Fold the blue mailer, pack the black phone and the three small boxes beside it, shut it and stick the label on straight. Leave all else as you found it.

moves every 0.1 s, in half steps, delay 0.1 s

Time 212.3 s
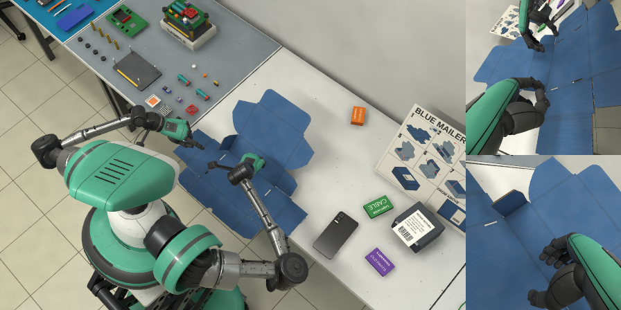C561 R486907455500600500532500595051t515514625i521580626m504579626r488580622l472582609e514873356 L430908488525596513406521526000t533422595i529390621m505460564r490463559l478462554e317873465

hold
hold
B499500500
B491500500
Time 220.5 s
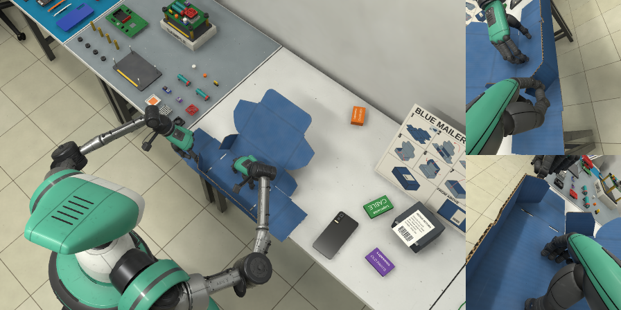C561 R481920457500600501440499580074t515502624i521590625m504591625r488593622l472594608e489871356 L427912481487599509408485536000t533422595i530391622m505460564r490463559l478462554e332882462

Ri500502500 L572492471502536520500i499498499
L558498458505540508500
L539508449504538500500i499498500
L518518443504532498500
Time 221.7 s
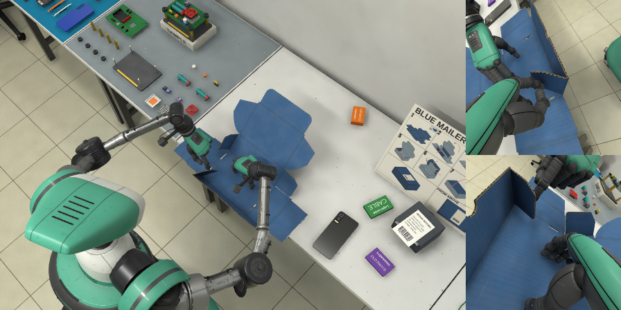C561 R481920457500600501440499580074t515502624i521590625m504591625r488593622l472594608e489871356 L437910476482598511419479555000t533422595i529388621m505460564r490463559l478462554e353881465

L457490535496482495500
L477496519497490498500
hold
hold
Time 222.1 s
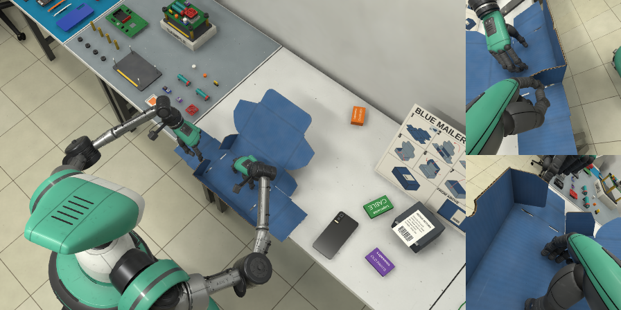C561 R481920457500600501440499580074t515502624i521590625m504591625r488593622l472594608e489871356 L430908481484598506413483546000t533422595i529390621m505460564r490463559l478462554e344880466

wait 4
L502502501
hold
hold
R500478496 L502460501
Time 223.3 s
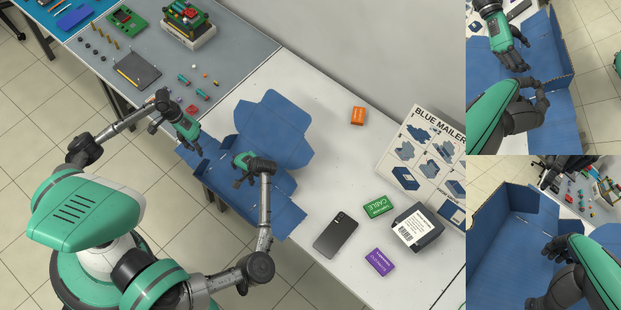C561 R482910456500600500440500580074t515503624i521591625m504592625r488593622l472594608e491867356 L432897481483598506412482543000t533422595i529390621m505460564r490463559l478462554e348877468

R557450439503524502500 L568490462506464506500
R570464424505530503500 L546496474503476502500
R572466422505530503500 L519500488
R569464423505530503500 L500500500501498498500
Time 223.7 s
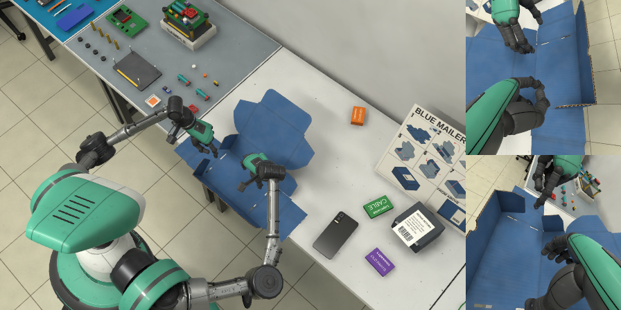C561 R492897446499600503452497588075t515502624i521591625m504592625r488593622l472594608e497863343 L444895474478597505405477523000t533422595i529390621m505460564r490463559l478462554e358877468

R569464423503528502500e511476413
R570464424503528502500
R567466429503528502500
R543478453502518504500
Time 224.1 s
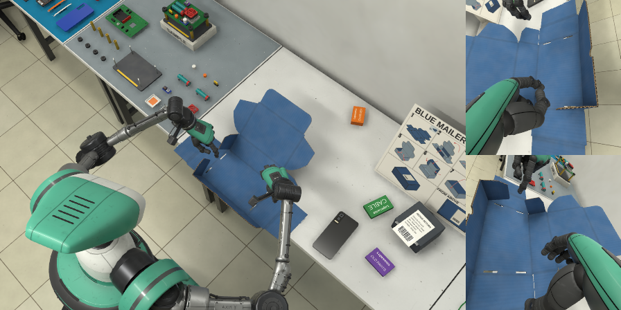C561 R506890430499600507471493596075t515502624i521591625m504592625r488593622l472594608e499859325 L444895474478597505405478522000t533422595i529390621m505460564r490463559l478462554e358877467

R517492480
R501500498500500500500
hold
hold
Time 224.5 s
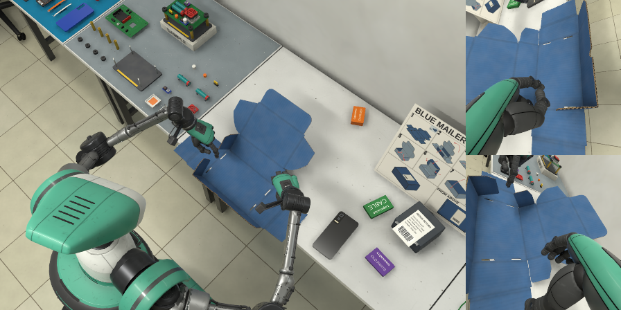C561 R512887424498600508479491597075t515502624i521591625m504592625r488593622l472594608e499858318 L444895474478597505405478522000t533422595i529390621m505460564r490463559l478462554e358877467

hold
hold
R498500499 L499498497
hold
hold
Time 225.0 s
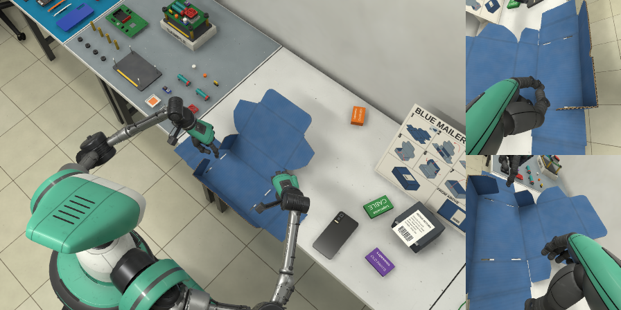C561 R512887424498600508479491597075t515502624i521591625m504592625r488593622l472594608e499858318 L444895474478597505405478522000t533422595i529390621m505460564r490463559l478462554e358877467

hold
Rt505503501i500503500m500501500 L498500499
Rt532521500i501515497m500510500r500504500l500501500
Rt554547487i503530490m500532497r499519497l497506497
Rt552570468i505544476m500545489r497530492l493515492
Rt519578454i504533479m500548478r495544479l490524483
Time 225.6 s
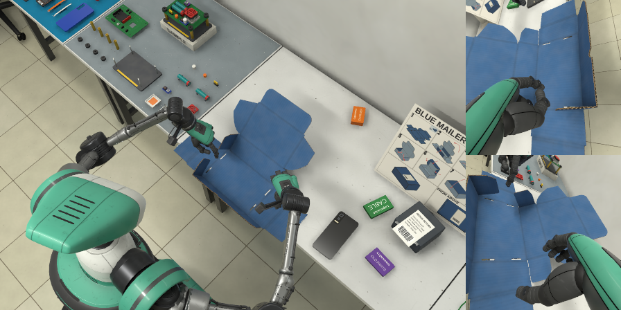C561 R512887424498600508479491597071t545519624i522606622m504603626r487598622l472595607e499858318 L444895474478597505405478522000t533422595i529390621m505460564r490463559l478462554e358877467

Rt489562460i503519485m500531480r496534480l490525479
Ri501507493m500514489l494514487
Rt488512493i501502498m500502498
Rt495497506i501493506m500479515r500491507l499500500
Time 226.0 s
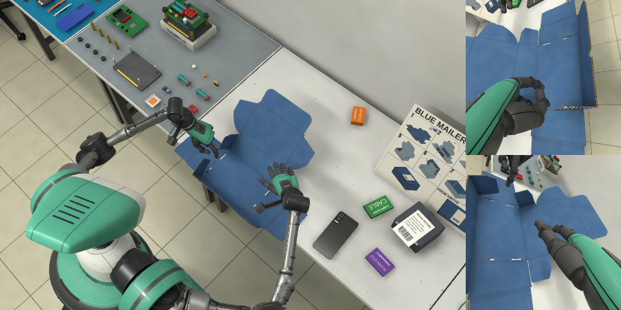C561 R512887424498600508479491597030t562600576i526640601m504651604r483643600l461619590e499858318 L444895474478597505405478522000t533422595i529390621m505460564r490463559l478462554e358877467

Rt494489513i502481515m501422518r503445522l502478513
Rt486482517i502476517m501394481r506402497l511436509
Rt477481513i502482512m501415445r507408456l517420476
Rt482487507m501463443r501447441l512443454
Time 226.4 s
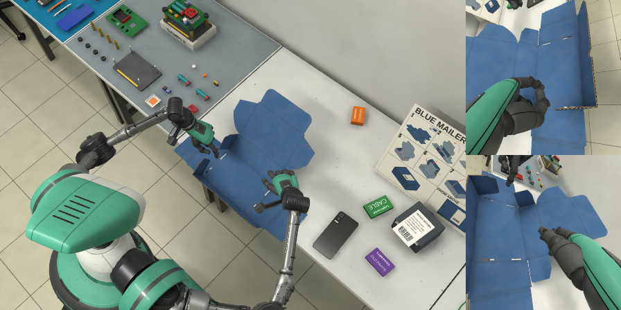C561 R512887424498600508479491597000t552593588i528624613m505577623r489589621l465594604e499858318 L444895474478597505405478522000t533422595i529390621m505460564r490463559l478462554e358877467

Rt488493503i500493504r499488460l507480456
Rt497497500i500494503m500501491r502500485l503500480
Rt499498501r501501494l502501493
R516514501t500498500r501501497 L517508487500494500500
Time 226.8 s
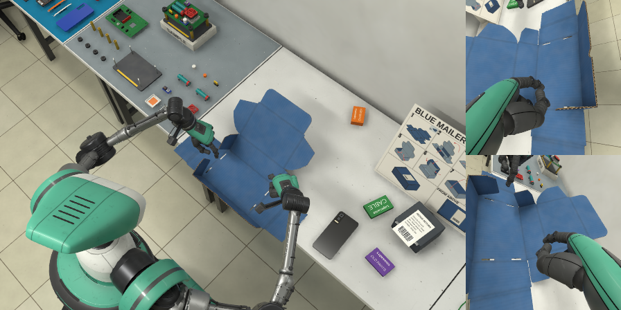C561 R512887424498600508479491597000t533580595i529612621m506540566r489537562l477537557e499858318 L444895474478597505405478522000t533422595i529390621m505460564r490463559l478462554e358877467

R547542503502498501500 L544522466498486499500
R573566503503498502500 L566536449498480499500
R582574504504498500500 L572544444499478497500
R581572503504498500500 L555556456501482498500
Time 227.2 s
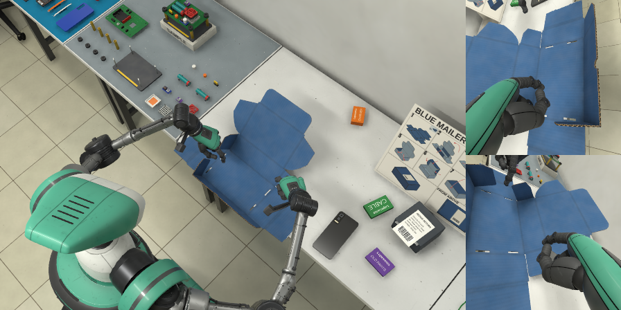C561 R520894425497600509478490597000t533578595i529610621m505541564r490538559l478538554e499860321 L451899469478598503404478514000t533422595i529390621m505460564r490463559l478462554e363879465

R580570504504496500500 L528578477501490498500
R570574508507496500500 L505584496
R556582516509494501500 L497572501
R531582522513492501500 L499552502
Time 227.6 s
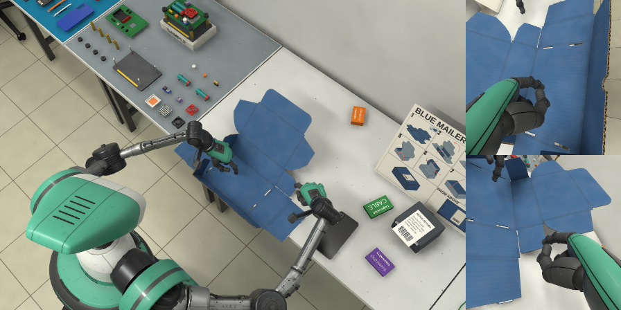C561 R536909427496599513476487596000t533578595i529610621m505541564r490538559l478538554e497865331 L459913463478598501403478506000t533422595i529390621m505460564r490463559l478462554e366884461

R506566532520490503500 L500544500
R482538526521488504500 L500532500
R465502511518484504500 L497522498
R455480496514488504500e501512456 Li500499500
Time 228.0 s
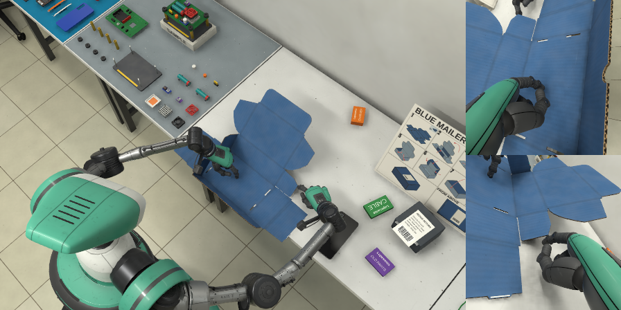C561 R538922432492597523470475592000t533578595i529610622m505541564r490538559l478538554e494870342 L459920463481598502402481506000t533422595i529391621m505460564r490463559l478462554e364887459

R451470491511496505500
R445472487505510503500 Li501499501
R437472487497530501500
R430474495492544498500i500502499 Li501499500
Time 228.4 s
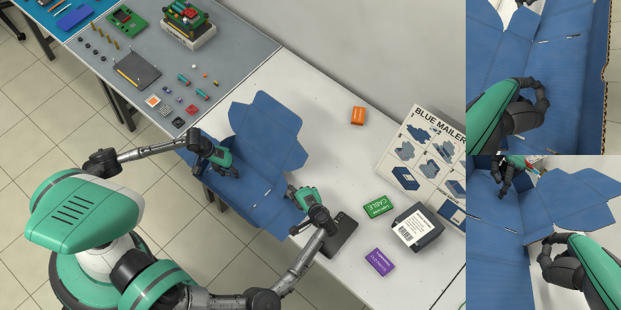C561 R528917430489595531468468589000t533578595i529609622m505541564r490538559l478538554e494873330 L459920463483599501402483506000t533422595i528392622m505460564r490463559l478462554e363887459

R428476507491548499500 Li501498499
R430480518490548501500
R434486527487548502500 Li501498499
R439496538490548501500i501502499 Li501497499
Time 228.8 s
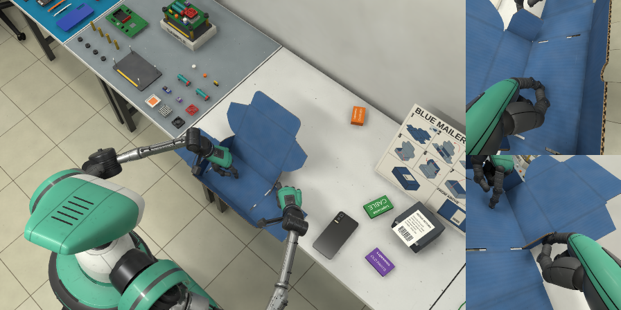C561 R514913430499597526498474596000t533578595i528609622m505541564r490538559l478538554e494869314 L459920463483599501402483506000t533422595i528392622m505460564r490463559l478462554e363887459

R447508552492546502500i502502499
R459520559494542501500 Li502497499
R472534560497536501500i502502499 Li502497499
R483540551498528499500 Li502497499
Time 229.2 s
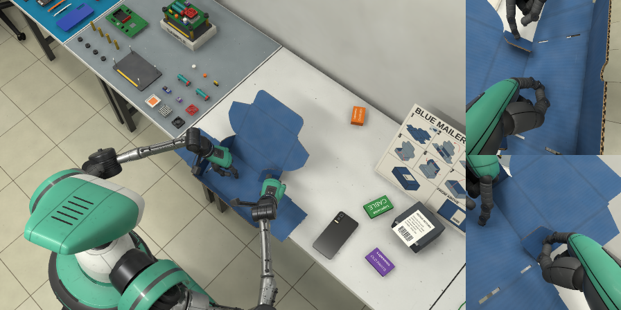C561 R503913438506598520528479594000t533578595i529610621m505541564r490538559l478538554e493873321 L459920463483599501402483506000t533422595i528391622m505460564r490463559l478462554e363887459

R492528528498516499500
R503504502497502501500i501500500 Li502496499
R518478474496488502500
R533462457493478503500i500499501
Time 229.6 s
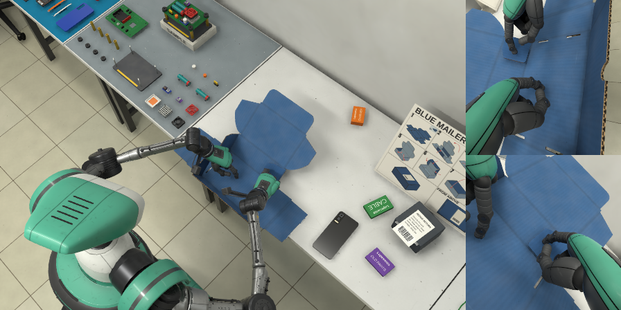C561 R500918444508598519539480590000t533578595i530612620m505541564r490538559l478538554e491879328 L459920463483599501402483506000t533422595i529391622m505460564r490463559l478462554e363887459

R547460451493470503500i499499501 Li501496498
R557466453493466503500 Li501495498
R569474456493462503500
R565480463493466503500 Li501496498
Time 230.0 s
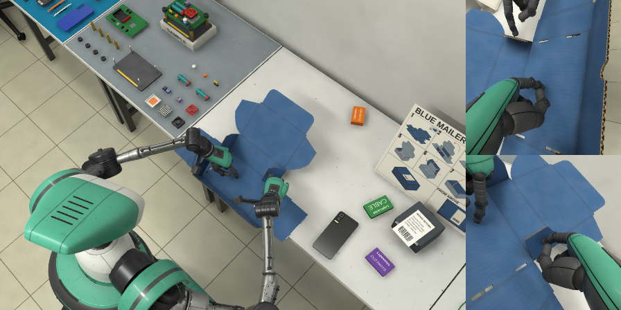C561 R508910435504599516522484596000t533578595i529610621m505541564r490538559l478538554e495870320 L459920463483599501402483506000t533422595i529391622m505460564r490463559l478462554e363887459

R541488479496480502500 Li501497498
hold
Li501499499
Li501499500
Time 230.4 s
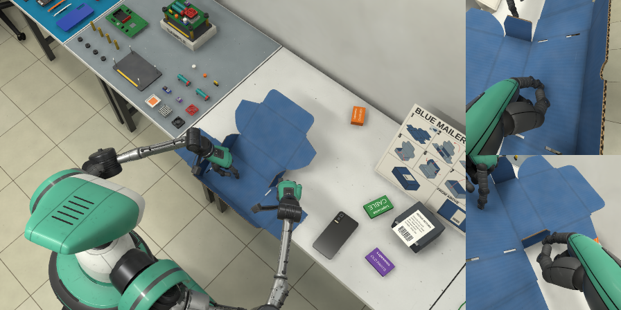C561 R516907430501599514507486599000t533578595i529610621m505541564r490538559l478538554e496866318 L459921463483599501402483506000t533422595i529388620m505460564r490463559l478462554e363887459

Li501499500
hold
R503504502 Li501500500
R505504503
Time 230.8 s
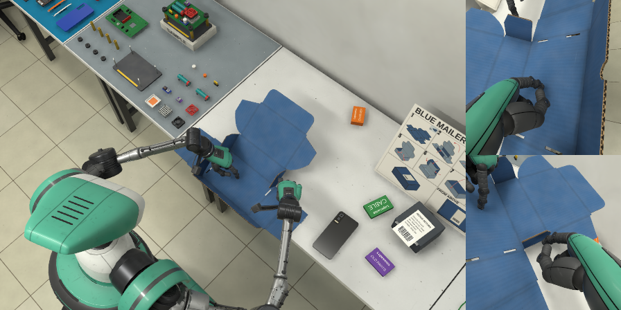C561 R516907430501599513507486599000t533578595i529610621m505541564r490538559l478538554e496866318 L459921463483599501402483506000t533422595i529388621m505460564r490463559l478462554e363887459

Li501501501
R503502502
Li500501501
hold
R501502498
R497494470499492497500
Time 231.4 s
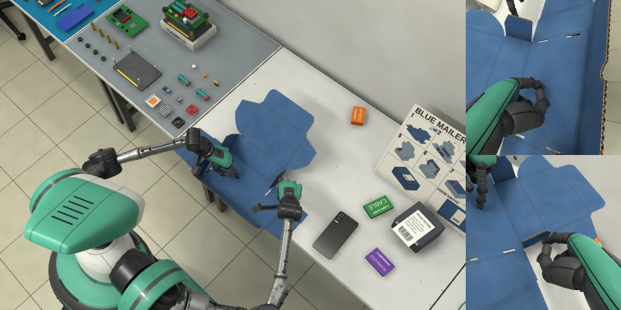C561 R517908430501599513507487599000t533578595i529610621m505541564r490538559l478538554e496866319 L459920463483599501402483506000t533422595i529389621m505460564r490463559l478462554e363887459

R492486436497482493500
R489480411495474490500
R486478404493472489500
R482484407493472489500 Li500502500
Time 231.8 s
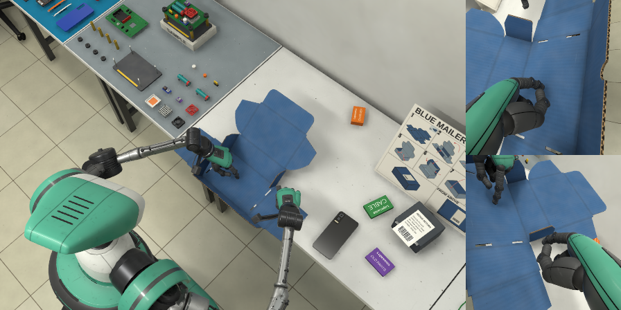C561 R515905420504599512496488599000t533578595i529610621m505541564r490538559l478538554e496862309 L459920463483599501402483506000t533422595i529389621m505460564r490463559l478462554e363887459

R479488412496472488500 Li501500500
R470506418498472487500 Li501501500
R462522425498470487500 Li500502501
R454534430500470488500
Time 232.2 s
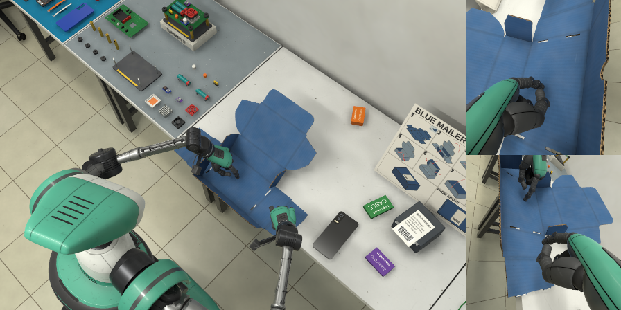C561 R511903402512599511477492597000t533578595i529610621m505541564r490538559l478538554e492852293 L459920463483599501402483506000t533422595i529389621m505460564r490463559l478462554e363887459

R455536432501470487500
R466544456502474485500 Li500503501
R481552486501478487500
R485544517499484490500
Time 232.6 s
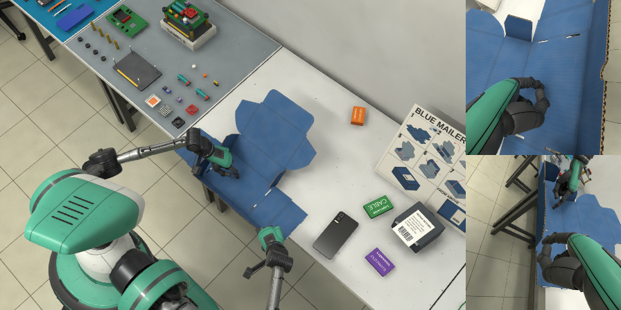C561 R503910389520597516457494590000t533578595i529610621m505541564r490538559l478538554e487842283 L459920463483599501402483506000t533422595i529389621m505460564r490463559l478462554e363887459

R482524536
R490496550494502501500 Li501503501
R508478556490510505500e524544545 Li501503501
R518472558481516512500e530546566
